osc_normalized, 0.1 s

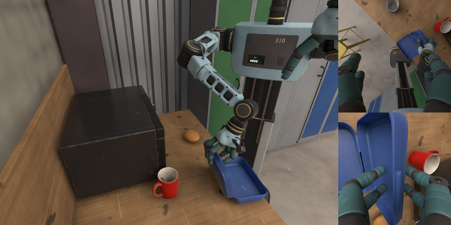R 524 -88 155, 27 -33 -91, 57 -71 42, 29, tips 19 -23 130, 19 22 130, -19 22 130, -19 -22 130. L 558 129 522, 0 0 -100, 0 -100 0, 112, tips 19 66 131, 19 -66 131, -19 -66 131, -19 66 131. Camera 1085 33 675, -76 -42 -49, -47 88 -3

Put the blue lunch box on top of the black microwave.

[-0.001, 0.002, 0.004, 0.000, 0.000, 0.000, 0.79, 0.000, 0.026, -0.005, 0.000, -0.037, -0.009, 0.000, -0.037, -0.009, 0.000, 0.034, -0.009, 0.000, 0.000, 0.000, 0.000, 0.000, 0.000, -1.00, 0.000, 0.000, 0.000, 0.000, 0.000, 0.000, 0.000, 0.000, 0.000, 0.000, 0.000, 0.000]
